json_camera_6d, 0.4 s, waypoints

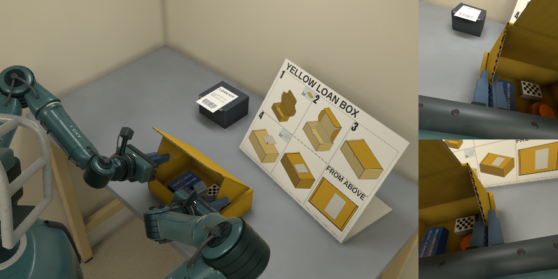R 30 148 1176, 65 -13 75, 70 49 -52, 3. L -121 46 1287, 64 -14 75, 72 45 -53, 3. Base. Camera 1006, 0 -74 -67
{"right": {"position": [0.030, 0.148, 1.176], "rotation": [0.298, -0.863, -0.407, 0.702, 0.488, -0.519], "gripper": 0.003}, "left": {"position": [-0.121, 0.046, 1.287], "rotation": [0.268, -0.880, -0.393, 0.718, 0.454, -0.528], "gripper": 0.003}, "base": [0.000, 0.000, 0.000]}

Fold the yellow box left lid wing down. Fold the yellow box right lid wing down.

{"right": {"position": [0.030, 0.161, 1.184], "rotation": [0.239, -0.859, -0.454, 0.712, 0.472, -0.519], "gripper": 0.004}, "left": {"position": [-0.124, 0.056, 1.294], "rotation": [0.230, -0.854, -0.467, 0.711, 0.475, -0.519], "gripper": 0.005}, "base": [0.000, 0.000, 0.000]}
